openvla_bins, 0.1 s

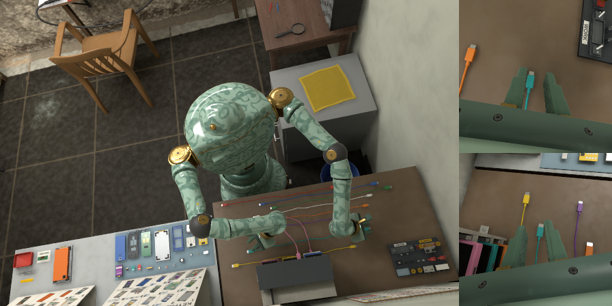R 95 393 1407, -41 61 68, -48 -78 41, 25. L 600 326 1427, 77 16 62, 13 91 -40, 25. Base. Camera 1577, -18 -37 -91

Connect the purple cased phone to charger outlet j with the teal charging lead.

128 134 140 130 132 139 58 128 128 128 128 128 128 58 128 128 128
